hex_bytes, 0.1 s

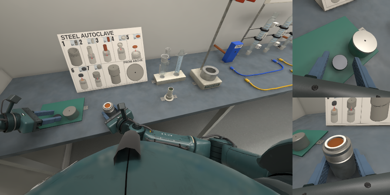R -175 461 312, -66 30 69, 73 0 69, 49. L -424 457 281, 40 68 61, 84 1 -55, 50. Base. Head -7 49. Camera 492, 0 76 65, 100 0 0

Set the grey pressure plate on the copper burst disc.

800800800800800800A457F280D80E8008008008AA800800800800800
